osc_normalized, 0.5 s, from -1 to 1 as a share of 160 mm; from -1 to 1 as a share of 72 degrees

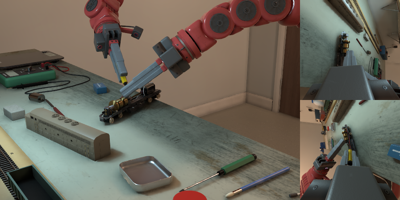R 556 -289 914, 25 81 -53, -14 -51 -85, 10. L 593 -211 900, 74 -37 -56, 34 -52 78, 0. Camera 991 447 1140, -54 -78 -32, -82 58 -3

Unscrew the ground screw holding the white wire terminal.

[0.001, 0.007, -0.009, 0.000, 0.000, 0.000, 0.99, 0.000, 0.000, 0.000, 0.000, 0.000, 0.000, 1.00]
